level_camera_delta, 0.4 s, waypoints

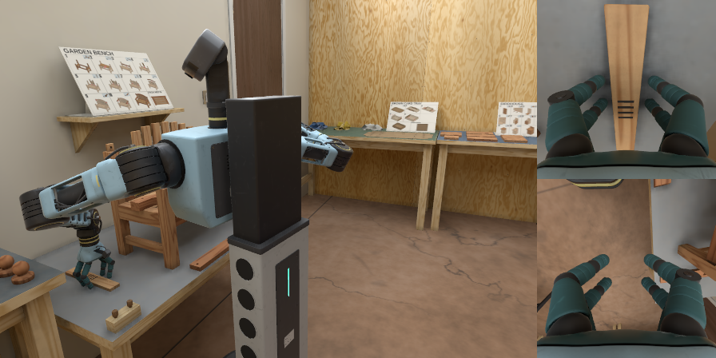R 29 350 1384, 0 100 0, -79 0 62, 44, tips 19 -30 131, 19 30 131, -19 30 131, -19 -30 131. L -610 633 1035, 0 100 -1, -47 0 -88, 55, tips 18 35 130, 19 -36 131, -19 -36 131, -19 35 131. Base. Camera 648, -1 27 96, 100 3 0

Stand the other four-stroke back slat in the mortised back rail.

R500500500500500500501t500500500m500500500r500501500 L500501500500500500481t500488500i500512500m500512500r500488500 B500500500
